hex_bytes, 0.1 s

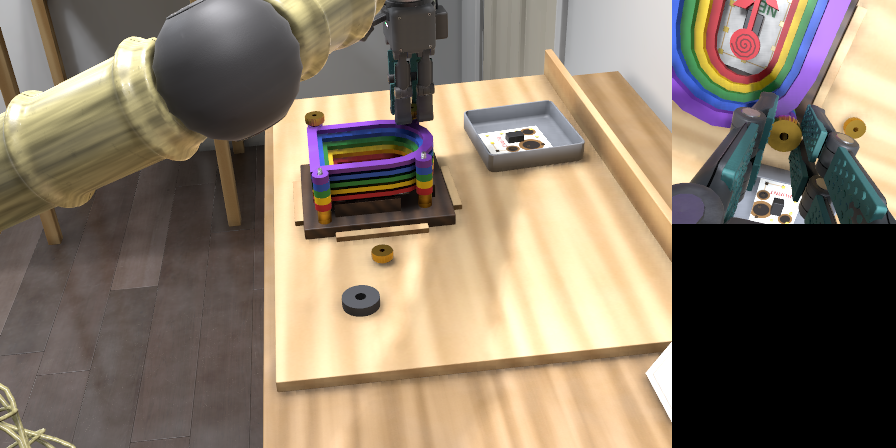R 62 517 1096, 0 100 0, -14 0 99, 22. Camera 640, -4 54 84, 100 8 0

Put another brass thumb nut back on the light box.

8007FF80C7FF805A6AE30
